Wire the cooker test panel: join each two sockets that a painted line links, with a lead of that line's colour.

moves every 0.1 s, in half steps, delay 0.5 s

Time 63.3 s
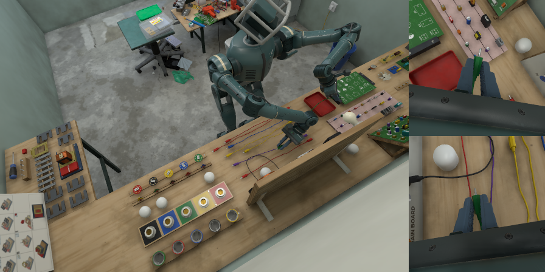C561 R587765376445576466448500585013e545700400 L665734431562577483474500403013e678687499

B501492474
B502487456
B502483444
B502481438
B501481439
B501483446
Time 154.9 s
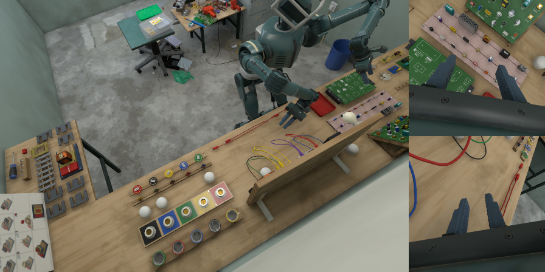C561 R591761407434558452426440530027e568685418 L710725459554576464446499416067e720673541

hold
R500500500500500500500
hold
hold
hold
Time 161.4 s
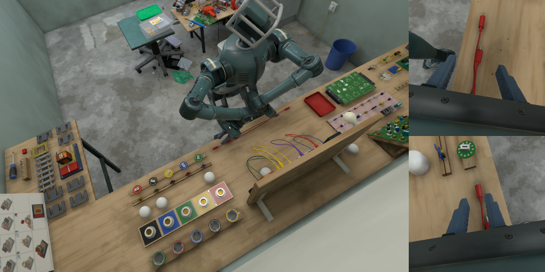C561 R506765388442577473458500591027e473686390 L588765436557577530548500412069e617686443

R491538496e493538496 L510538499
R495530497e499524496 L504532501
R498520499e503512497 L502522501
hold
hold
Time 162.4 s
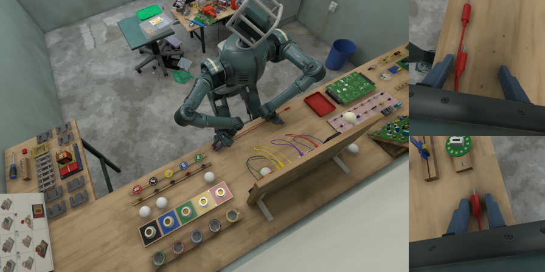C561 R497781384441576473458500591027e466699390 L599780433557577530546500411075e622694443

hold
hold
L500500500
hold
hold
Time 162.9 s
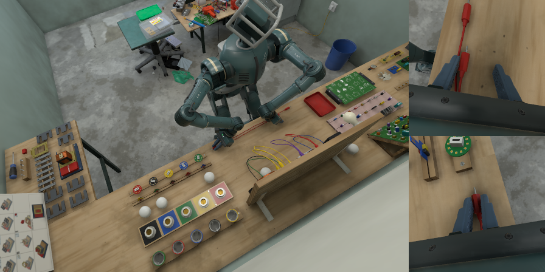C561 R497781385441576473458500591013e466699390 L599780433557577529546500411048e622694443

hold
L504504505500500500505
L505508509499500498478
L504506507
R499506498501500498500
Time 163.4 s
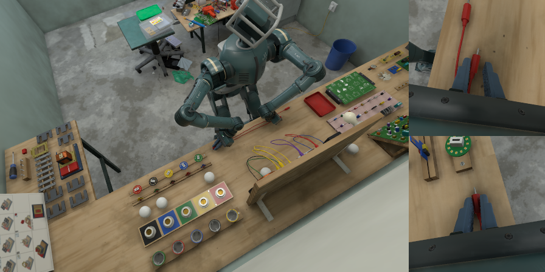C561 R497781385441576473458500591013e466699390 L599780433557577529546500411022e622694443

hold
hold
hold
R510480497499496498500 L506478498502504501500
R524454495499492498500 L514458498502510501500
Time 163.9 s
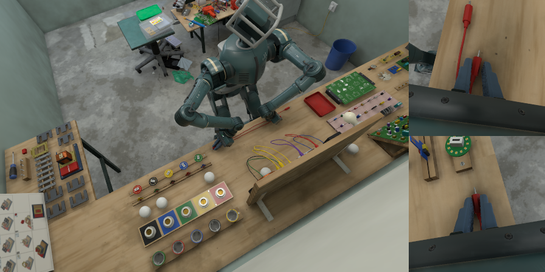C561 R497781385441576473458500591013e466699390 L599781434557576529546500411014e623695443

R549440497498482499500 L529454498502518501500
R576440495495472497500 L541460497505526503500
R590442493495466497500 L548462495507532502500
R595442496496464495500 L552462494507534502500
R597444497496464495500e562458497 L554460491506536500500
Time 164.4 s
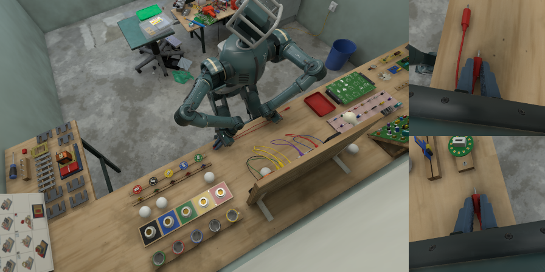C561 R499777384443577471456500590012e466697390 L601776434558577528543501410013e625691444

R598446499496464495500e561458501 L553458489508536500500
R598446501496464495500e557462505 L552456487508536500500e531460543
R599444503496462495500 L552452485508536498500
R599446503496462495500 L550450486508536498500
R602448502499462496500 L551450483507536496500
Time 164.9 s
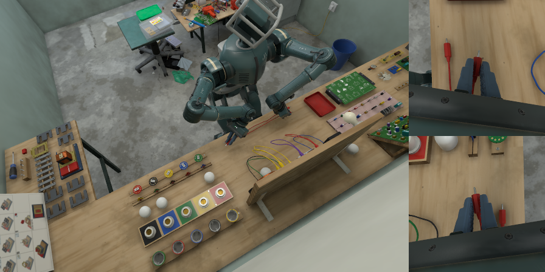C561 R520762383456577455433505574012e477689388 L612767433562577516518506402013e632683451

R602448502499464496500 L551448481507536496500
R601450505496464495500 L548448480507536496500
R603452504496464495500 L546448479507536494500
R604452502497462497500 L545446477507536494500
R606454501497462497500e542482515 L545446475507538494500
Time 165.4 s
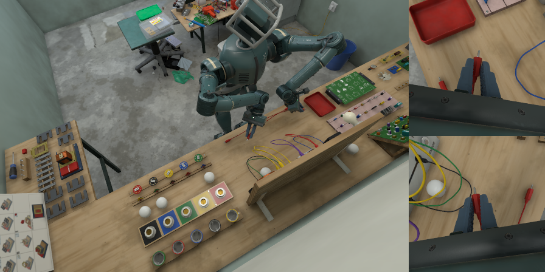C561 R550746385480578440411510544012e496678390 L628752429566575497481514403013e644671466

R604454502496464495500e540484516 L543448475507538494500
R608454499496462495500 L542450473506536492500
R609458496498462494500 L540452472506536492500
R609462494500464494500 L537454471506536492500e516496548
R608462492500464492500 L534458472509534493500
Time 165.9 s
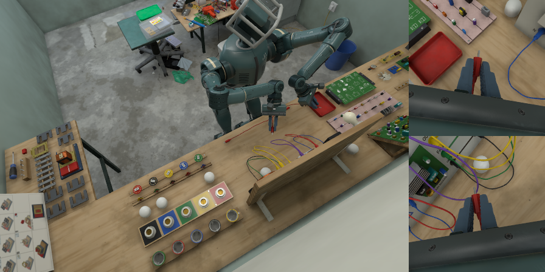C561 R578733386504576436402514511012e508673394 L641738423565573479450521416013e652666483

R607464490500464492500 L532462474510534493500
R602468488502466491500 L528468475510532493500
R590474487502470491500 L523476479509526493500
R570480489502476491500 L516484483509520493500
R537490492 L508492491505512496500
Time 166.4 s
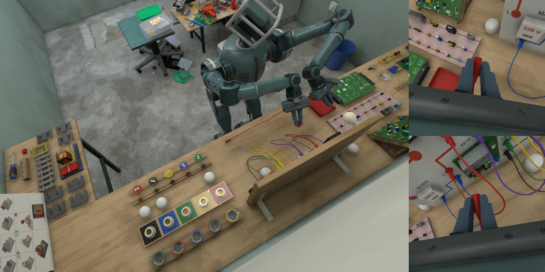C561 R608721385530575441405519477012e519673397 L651725416560571463427530438013e657665496

R512498497501496498500 L503496497
hold
hold
hold
hold
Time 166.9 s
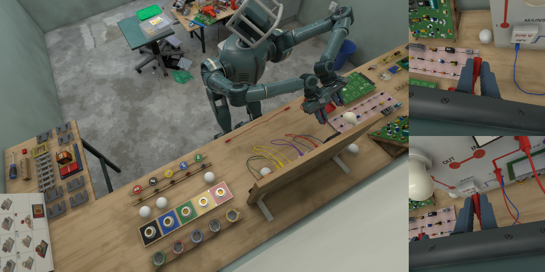C561 R628715383547573451414526456012e527677398 L657719411555571456418538458013e659667500

L501502502
R502502499
hold
hold
hold
R502512479501500502500
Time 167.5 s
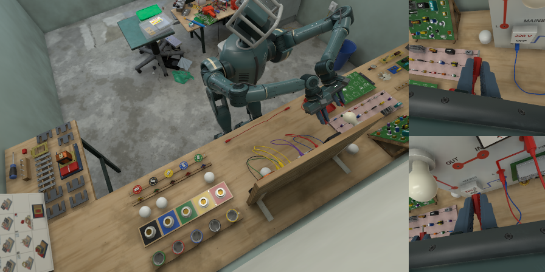C561 R629715383548573451415526455012e527677398 L657719411555571456418538458013e660667501

R504522455
R505528445502498501500
R506526446
R506518457501498502500
R509510466
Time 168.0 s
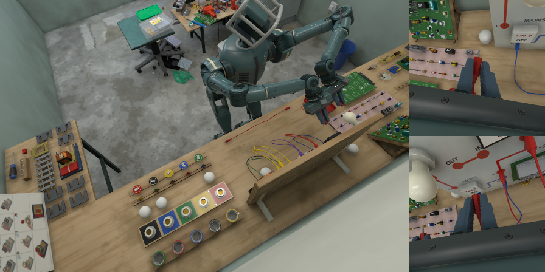C561 R629715382548573451414526455012e528678398 L657719411555571456418538458013e660667501

R511504474
R510502478
R510500483
R508500485
R510500483
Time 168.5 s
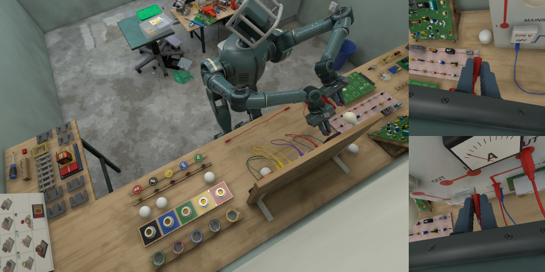C561 R631721369547575453415525455012e529684396 L657719411555571456418538458013e660667501

R512500478
R514500475
R514500475
R514500475
hold
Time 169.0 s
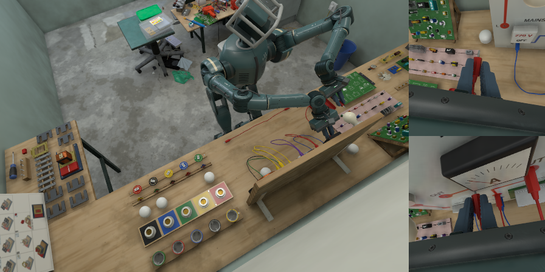C561 R633722364547575453415525455013e532686396 L657719411555571456418538458013e660667501

hold
L503504497
R508500485
R504500493
R500500500496500495512
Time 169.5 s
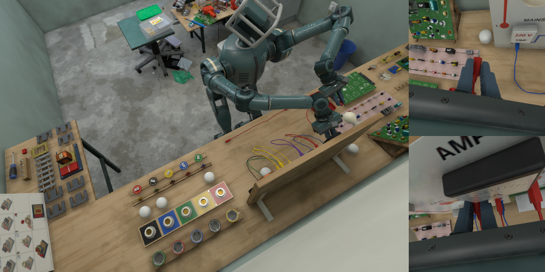C561 R634722362546576454414525455013e535687398 L656719411555571456418538458013e660667501

R501500502497500497500
hold
hold
R497498503
R487482512
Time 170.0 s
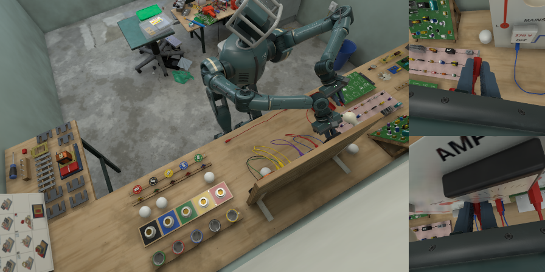C561 R634722361547575454414525455013e535687398 L657719411555571456418538458013e660667501

R477464523 L498500499
R475448528 L488502489501502496500
R475438522504498499500 L476506476502504491500
R478426510506496500500 L461510459503506482500
R482418501509496502500 L447512444504506476500
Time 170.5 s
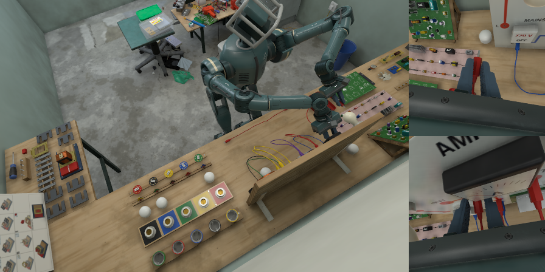C561 R633720363547574453415525455025e532686397 L657719411555571456418538458013e660667501

R483418492509498502500 L440514434505504474500e429480395
R483422484505500503500 L442512429507500473500
R482426480501502504500 L451502429511496474500
R486430479496504501500 L460490432515494479500
R495436481491504498500 L473476443514496484500
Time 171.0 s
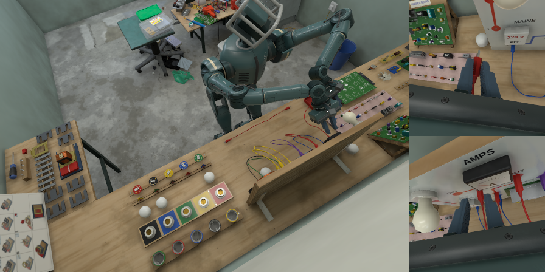C561 R628705367548576456415527454025e527679397 L651721404560566456420547462013e656665493

R502446485489504497500 L486470456511496488500
R504468493491502498500 L495480476507498494500
hold
hold
R500500500
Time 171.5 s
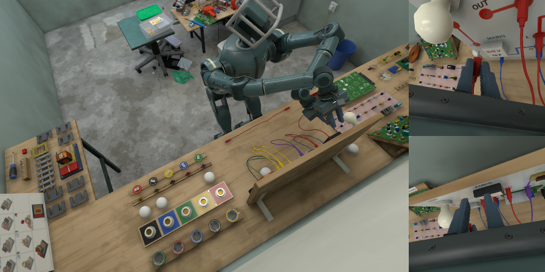C561 R623684363547577457415527455025e530672402 L638721386575556464434567466013e636663466

hold
hold
hold
hold
L517508487500498500500
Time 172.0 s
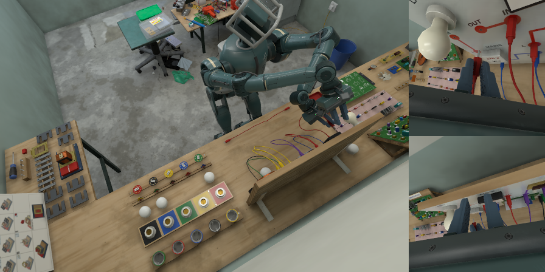C561 R624679361547575453414525455025e532669406 L637718381577554467437571468013e629664461

L534516474500496500500
L534518467
L527510470
L518504476
L513502480
L510502483
L508500483
L509498481
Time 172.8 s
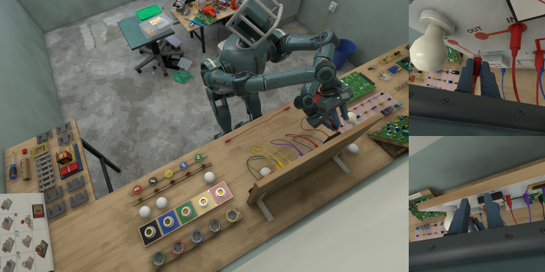C561 R624679361547575453414525455025e532669405 L642720377578554468438571467013e630667458

L510500478
L514500475
L513500473
L514500475
L509500481
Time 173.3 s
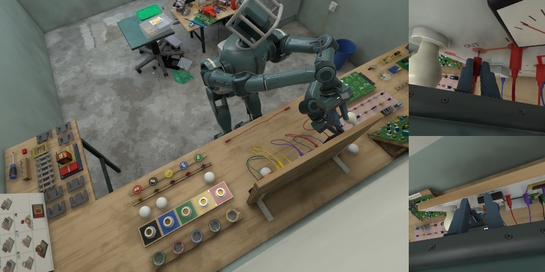C561 R624679361547575453414525455025e532669405 L646721371578554468438571467013e629671456

hold
hold
hold
L506500490
L501500498496504499512
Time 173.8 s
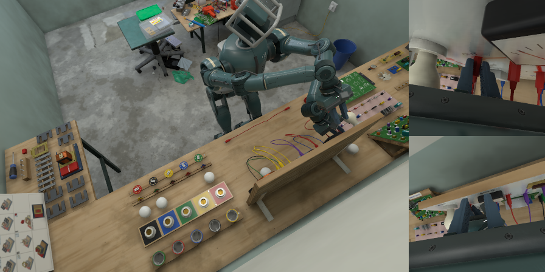C561 R624678362547574452415525455025e532669406 L647721369578555471438571467013e628673453

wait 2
L499500502
L495498504
L480486510
R498502499 L462476519
R484508502502504501500 L457482533496494501500
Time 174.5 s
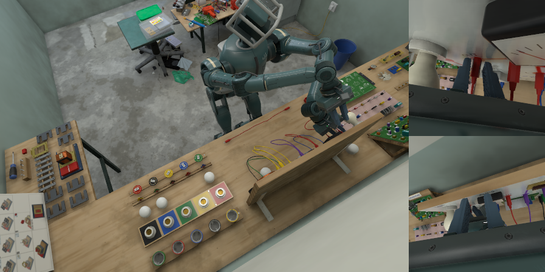C561 R624679361547575453414525455025e532669405 L647721368578554469438571467025e628673454

R468518505505510505503 L463498546492486502503
R448530508510516507500 L471518558488478503500
R432538511513522509500 L476534569485472504500
R422544512511524509500 L478544577483468507500
R420546512511526509500 L478546577483468507500e501496504
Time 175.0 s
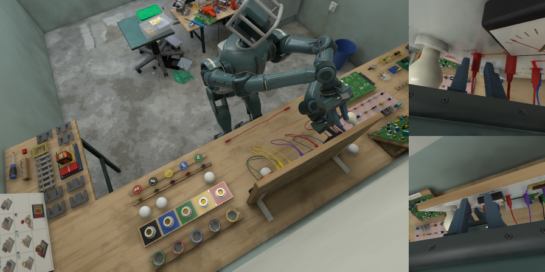C561 R623679361547575453414525455025e530669405 L642718371578554468438570466025e627669456

R420546512510528507500 L478546577485468506500
R422548512508528506500 L478544575485468506500
R422550512506528507500e445500489 L478544575483468507500
R421552514506530507500 L477544573483470507500
R421554516505532505500 L477542571483470507500
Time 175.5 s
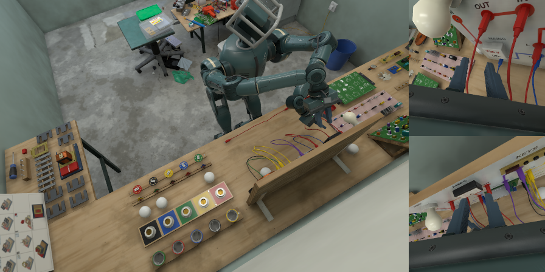C561 R609687364535581453407523471028e520669400 L635724387581554478444563446028e627667458

R421558516504532505500 L478540569484468509500
R421562516504532505500 L479542566484468509500
R424564517501532504500 L480540562483468507500
R426566519501534504500 L481538557483470505500
R427568521499534504500 L482538555481470505500
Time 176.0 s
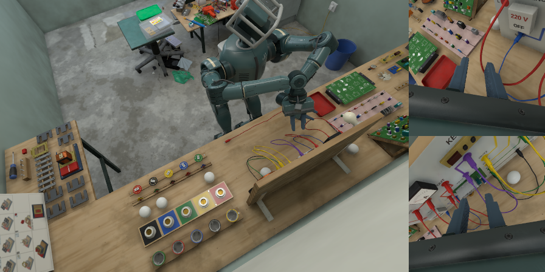C561 R586702367515586451402518501028e502670395 L628737409582557494461549422028e629668457

R427570523499534504500e472512496 L484536552481468505500
R430570526499534504500 L483534549483468505500
R433572529497534505500 L483532544483470505500e501510496
R436574531498534507500 L484532540483470505500e501508496
R435576535498534507500 L484528538483468505500
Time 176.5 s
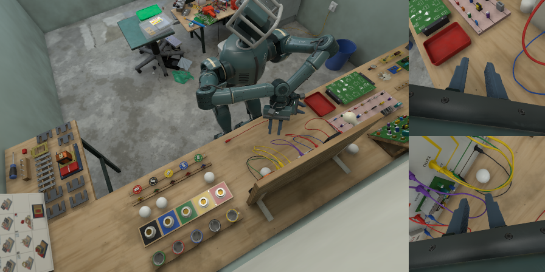C561 R567717371498587451405514528028e492673393 L623747424579561507481534408028e630671456

R439574540498534507500 L481528535485468504500
R442576545499534511500 L479526529485468504500
R445574549499534513500 L476522524485468504500
R449572554499532513500 L475520522487468504500
R453564555500528515500e534532488 L471518516487470506500
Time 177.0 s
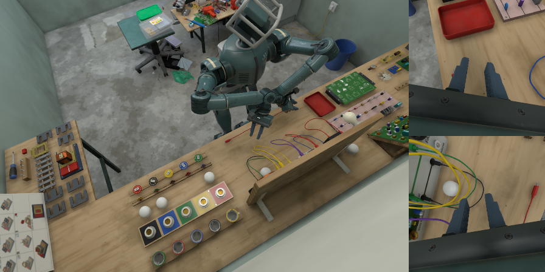C561 R546739379476585453420510559028e486679390 L617757438571568518510516402028e632675454

R463554552502524514500e535526490 L474512511489474505500
R471542544501520512500 L477508507493480504500
R484524525 L487504504497488503500
R494508510501504502500
hold
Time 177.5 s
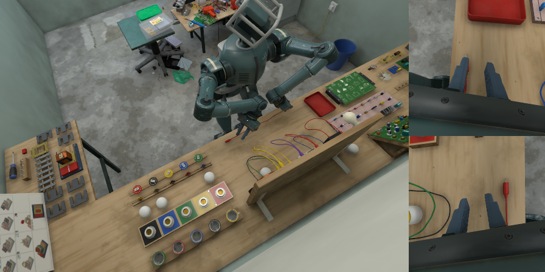C561 R531759392454580462441504580028e492688386 L611763445562573529539503408028e632679453

hold
hold
hold
hold
R501498498
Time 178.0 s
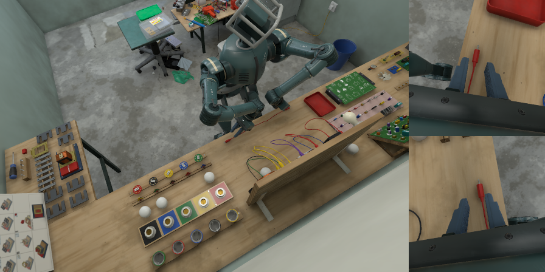C561 R526767400444577468450500587028e496692385 L607765447556576532550500414028e633679453

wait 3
R480512495 L517518510498502501500
R462526490500502500500 L534534517
R462538492 L534544517500502500500
R473544493 L524548512500502500500
R484544494 L515546508
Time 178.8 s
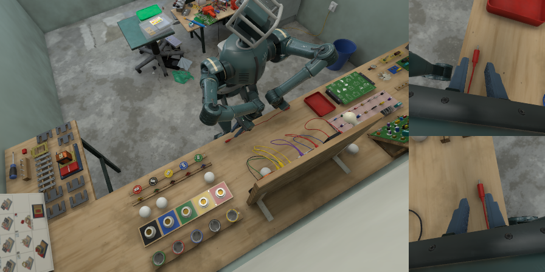C561 R526766399444577468451500587028e496691385 L607765447556577532550500413028e633679453

R491540496 L510540506
R494532500 L505532503
R496524499 L502526501
R499514498 L502514499
L500504500
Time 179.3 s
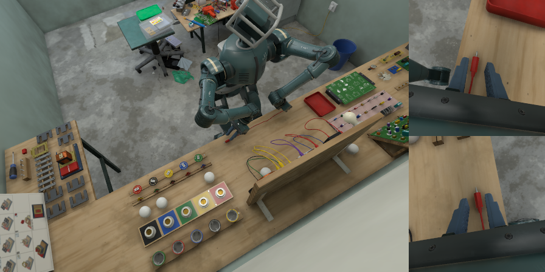C561 R519774397444577469451500587028e490696384 L614774450556577531549500413028e637684453

R500502500
R500502500502500499472 L500504500500500500472
hold
hold
L502504501
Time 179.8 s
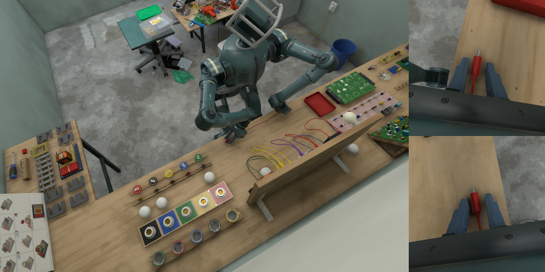C561 R517781396444576469451500587028e490700384 L615781451556577531549500413028e637689451

hold
hold
hold
hold
R498484501 L502484501
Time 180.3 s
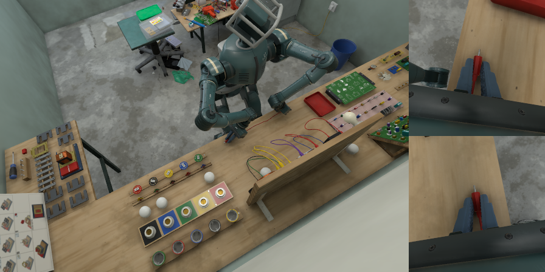C561 R517781396444577469451500587013e490700384 L615781451557576531549499413014e636689451

R498462501 L502464501e504468515
R500448500 L500450500
R500446500e486464508 L500446500
R499452498e490466509 L500450500
R500458500498500501500 L501458502
R500476500 L501476502
hold
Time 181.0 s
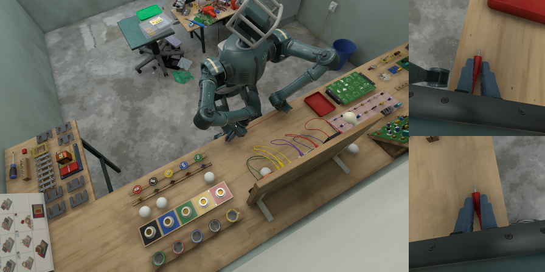C561 R517775397444577469451500587012e487696385 L615775451556577530548499412013e637683454

hold
hold
hold
hold
B500502500
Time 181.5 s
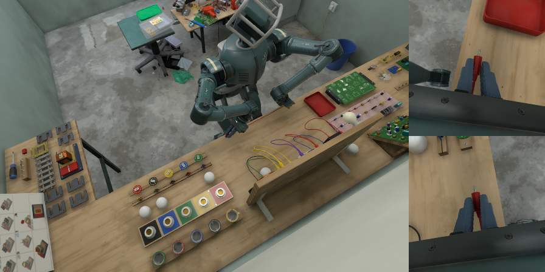C561 R517766396444577469451500587012e485691386 L615766451556577531549499413013e639678457

B500506500
R500500500 B500511500
B500515500
B500518500
B500522500
B500525501
B500528501
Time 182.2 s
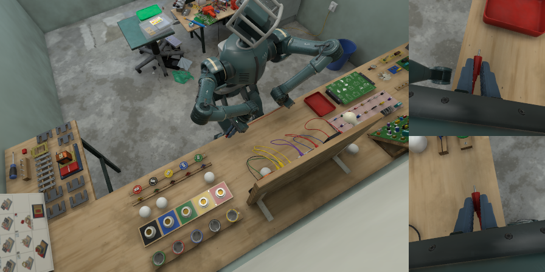C561 R518766397444577469451500587012e488691387 L617766452556577531549499413013e641678458

B500531500
B500533500
B500535500
B500537501
B500538501
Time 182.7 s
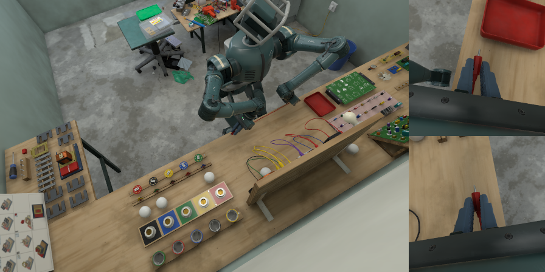C561 R527766402444577469451500587012e496691391 L625766456556577531549499413013e649678463

B500538500
B500538500
B500538500
B500536501
B500535501
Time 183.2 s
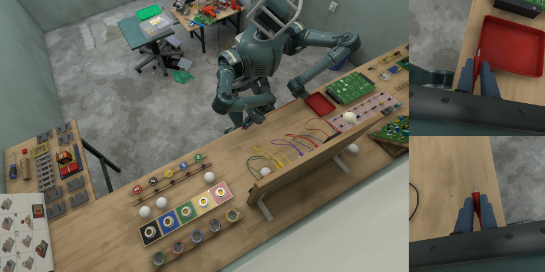C561 R544766410444577469451500587012e512691400 L642766465556577531549499413013e665678471

B500533500
B500531500
B500529500
B500526500
B500522500
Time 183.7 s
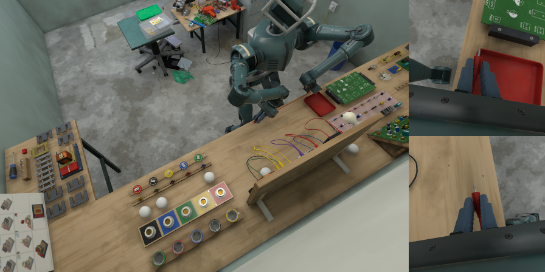C561 R562766420444577468451500587012e530691410 L660766475556577531549499413013e683678481

L499500498 B500518501
B500515501
B500511500
B500506500
hold
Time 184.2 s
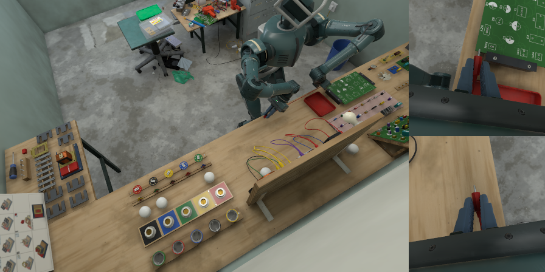C561 R577766428444577468451500587012e545691417 L675766483556577531549499413013e698678489

hold
hold
hold
R501496498501498502500 L501498498498502501500
R506482490504488505500 L504490484494512500500
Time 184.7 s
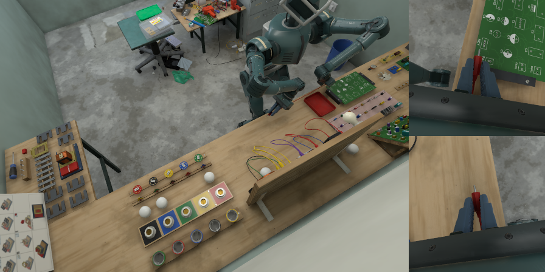C561 R583766431444577468451500587012e552691421 L681766486556577531549499413013e704678493

R511466480507478510500 L508480471488524501500
R514456475508472514500e512460511 L507476460484530501500
R516454475506470515500e517448516 L506476455482532501500
R518456474506470515500e513456515 L505478451482532503500
R520456474508468514500e510468514 L501478446482532503500
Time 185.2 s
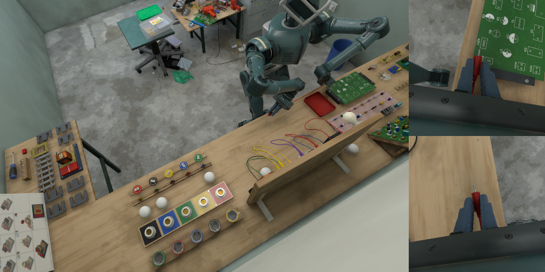C561 R583765431444576468449499586012e552691420 L681766485556577529548499412013e704678493

R522456475507468517500e513462515 L498480442482530503500
R524456476507468517500e518454520 L495480439482530503500
R526458476506470515500e514460519 L495482437482532503500
R528456475504470515500 L491482432482532503500
R530456475504468515500 L488482429482532503500
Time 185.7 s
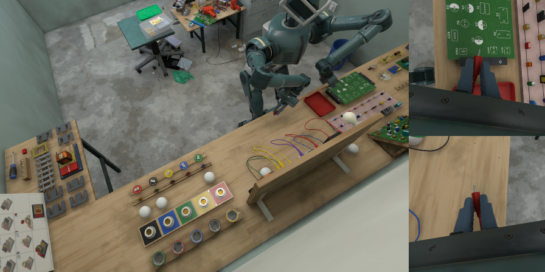C561 R588752423445572457427484567012e554679424 L683759472560580498519483403013e705671498

R532458474504468515500 L488480427483532505500
R537458475504468515500e513474517 L485480425483532505500
R539456476503468518500e520460528 L482478422483532507500
R541454476502468516500e518462528 L481478420483532507500
R543454475502468516500e514474519 L481476420481532507500
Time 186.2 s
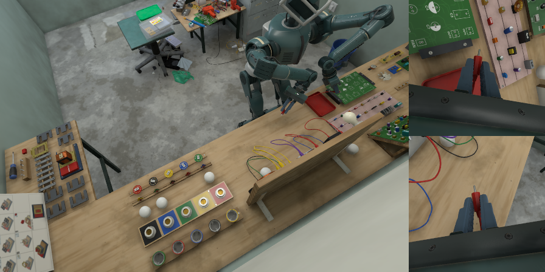C561 R595742418449567446415471545012e558671428 L681754456554579471494469405013e706669501

R545458475502468516500e512482513 L480478422483532507500
R547458474502468516500 L480476422483532507500
R549456476501468516500 L480474422483532507500e511512501
R550458478501468516500 L481476424483532507500e510514499
R550460479501468518500 L480476431486532508500
